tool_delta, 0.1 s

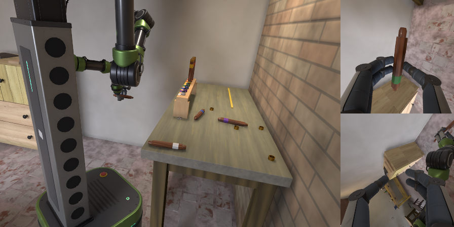R -269 49 1235, -58 54 61, 22 83 -52, 36, tips 0 -27 146, 12 26 147, -12 26 146. L -287 466 1334, 14 70 70, -12 71 -69, 15, tips 0 18 145, 12 -14 145, -12 -14 145. Base. Camera 1181, 3 39 92, 100 -8 0

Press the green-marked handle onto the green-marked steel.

R500500500500500500499t500500500i500500499m500501500 L530479484515508520485t500480492i500517492m500516493 B500500500
